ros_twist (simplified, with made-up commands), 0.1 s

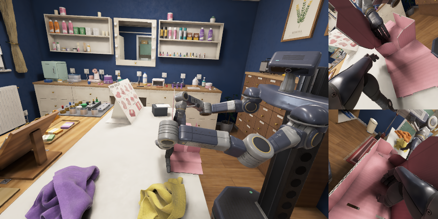R 554 -35 818, 0 1 -100, 10 99 1, 37, tips 15 21 124, 21 73 126, 4 72 125, -12 73 122, -27 75 109. L 641 214 823, 0 -7 -100, -7 100 -7, 96, tips 15 37 106, 21 -130 107, 4 -130 108, -12 -131 104, -30 -123 86. Base. Camera 667 796 1251, 0 -95 -32, -100 -1 5

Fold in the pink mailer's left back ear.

right_twist: {linear: {x: 0.000, y: 0.000, z: 0.000}, angular: {x: 0.00, y: 0.00, z: 0.00}}
right_gripper: {position: 0.036}
right_thumb: {thumb_x: 0.000, thumb_y: 0.000, thumb_z: 0.000}
right_index: {index_x: 0.000, index_y: 0.000, index_z: 0.000}
right_middle: {middle_x: -0.010, middle_y: -0.004, middle_z: -0.002}
right_ring: {ring_x: 0.000, ring_y: 0.000, ring_z: 0.000}
right_little: {little_x: 0.000, little_y: 0.000, little_z: 0.000}
left_twist: {linear: {x: -0.112, y: 0.127, z: -0.008}, angular: {x: 0.04, y: 0.04, z: 0.25}}
left_gripper: {position: 0.096}
left_thumb: {thumb_x: 0.000, thumb_y: 0.000, thumb_z: 0.000}
left_index: {index_x: 0.000, index_y: 0.000, index_z: 0.000}
left_middle: {middle_x: 0.000, middle_y: 0.000, middle_z: 0.000}
left_ring: {ring_x: 0.000, ring_y: 0.000, ring_z: 0.000}
left_little: {little_x: 0.000, little_y: 0.000, little_z: 0.000}
cmd_vel: {linear: {x: 0.000, y: 0.000}, angular: {z: 0.00}}
